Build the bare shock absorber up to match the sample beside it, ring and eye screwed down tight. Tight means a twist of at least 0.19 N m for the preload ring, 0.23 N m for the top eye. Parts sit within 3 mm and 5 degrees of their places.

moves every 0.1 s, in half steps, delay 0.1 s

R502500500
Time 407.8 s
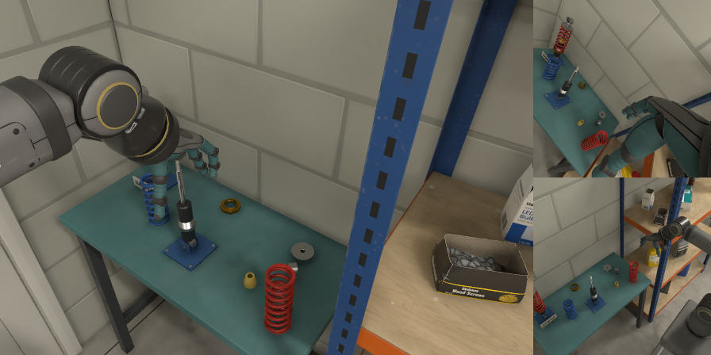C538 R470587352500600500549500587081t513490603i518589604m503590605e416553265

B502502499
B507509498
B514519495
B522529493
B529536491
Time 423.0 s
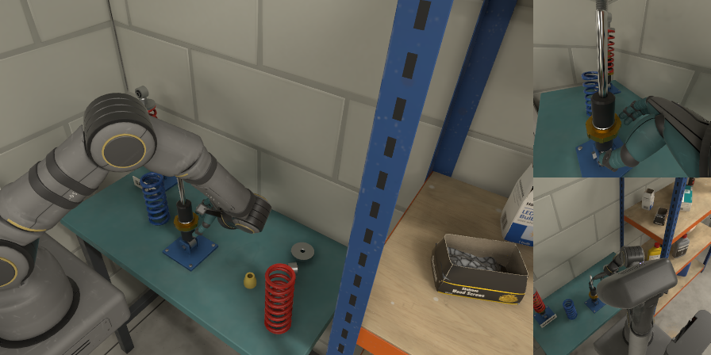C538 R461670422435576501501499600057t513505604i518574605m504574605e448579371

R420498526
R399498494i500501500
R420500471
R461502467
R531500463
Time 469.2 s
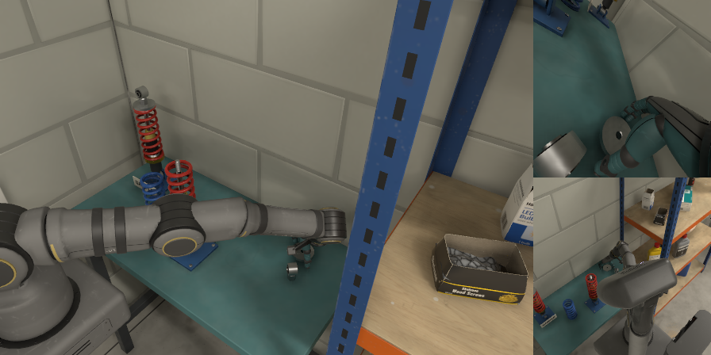C538 R521694421500600500475500597075t513496604i518583605m503583605e460623372

Rt500507500i500493500m500494500
Rt500507500
Rt500507500i500493500m500494500
Rt500507500i500493500m500495500
Rt500507500i500493500m500495500
Rt500506500i500494500m500495500
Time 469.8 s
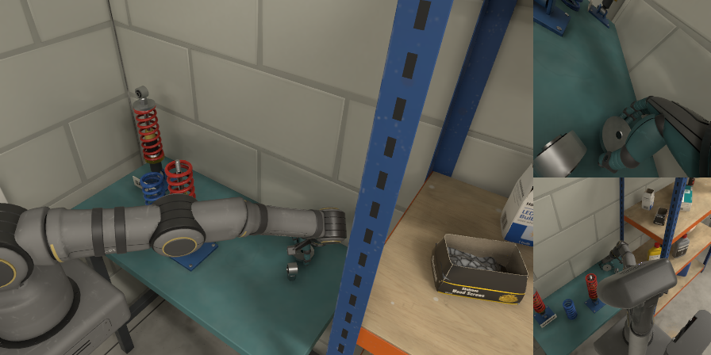C538 R521694421500600500475500597054t513506604i518572605m504573605e460623372

Rt500501500i500499500m500495500
Rt500505500i499497500m500499500
Rt500515499i499491500m500497500
Rt501525497i499485499m500494499
Rt502527496i500483498m500492499
Rt502527496i500482498m500491499
hold
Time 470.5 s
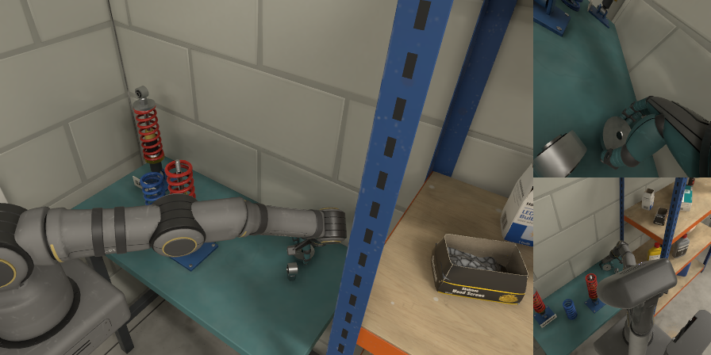C538 R521694421500600500475500597050t513509605i519570605m503572605e460623372

R500498500
R500490500t502526495m501490499
R500478500
R500458500
R500444500
R500442500
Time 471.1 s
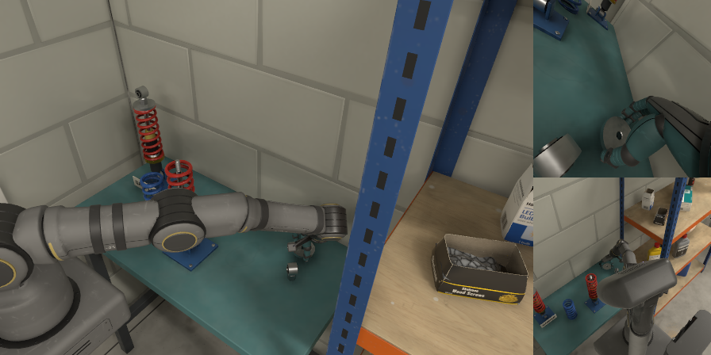C538 R521689421500600500475500597050t513509605i519570605m503572606e460617371

R500452500
R500470500
hold
R500494500
hold
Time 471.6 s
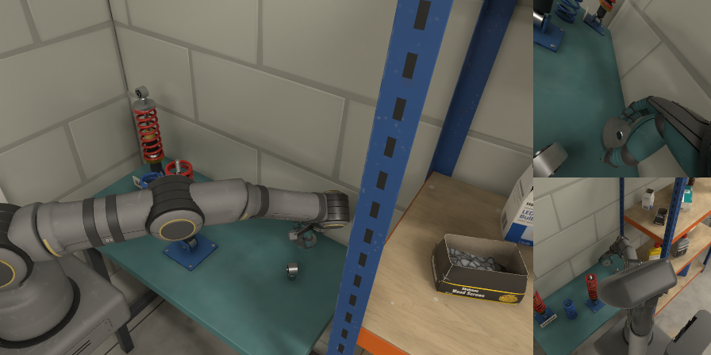C538 R521683421500600500475500597050t513509605i519570605m503572606e460612371

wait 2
R498486500
R494468501500496500500
R486438501500492500500
R473412501500486500500
R459392501500480500500
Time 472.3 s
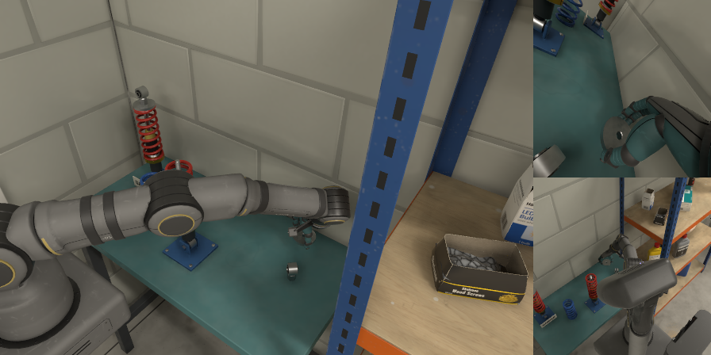C538 R520677421500600500473500596050t513509605i519570605m503572606e460605370

R447382501500476500500
R437382503500472500500
R428384503500468500500
R420390502500466500500
R414392503500464500500
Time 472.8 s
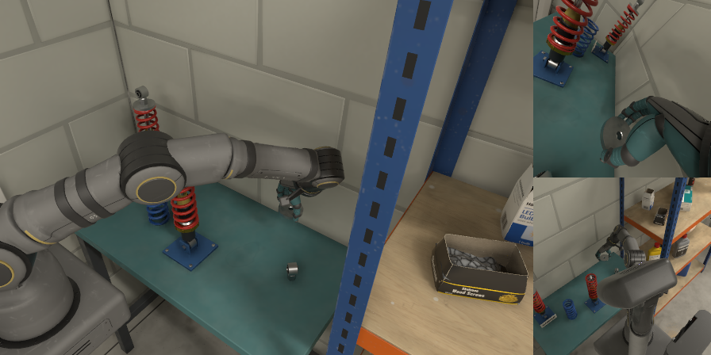C538 R508654421501600500456500590050t513509605i519570605m503572606e453585368

R408398502500464500500
R404404503500464500500i498482497m501490498
R398410504502462500500
R394416503502462502500
R387422504500464502500
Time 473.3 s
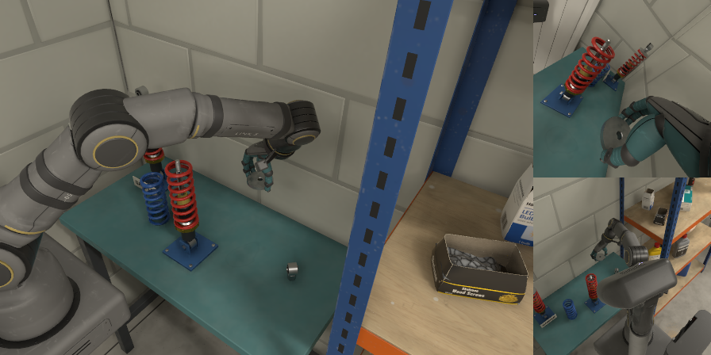C538 R490634422502600501435500576050t513509605i519570605m503571605e441569365

R384428504500466502500
R379436505500468500500
R377446505500470500500
R377460505500474500500
R384474504500478502500
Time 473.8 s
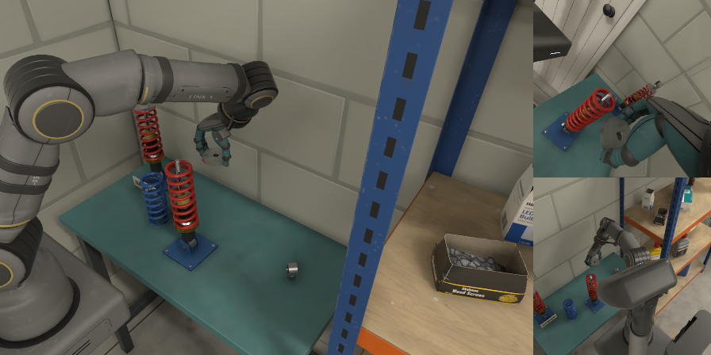C538 R466621423502600502420501560050t513509605i518570605m503571605e425558363

R408492502500484502500
R437506501500488502500
R467510500
R486508501
hold
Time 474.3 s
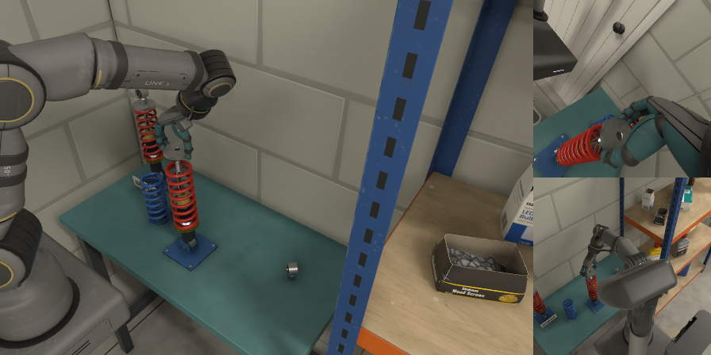C538 R450620423501600502414500552050t513509605i518570605m503571605e416554362

hold
hold
hold
R502506498
R504514499
R504524499
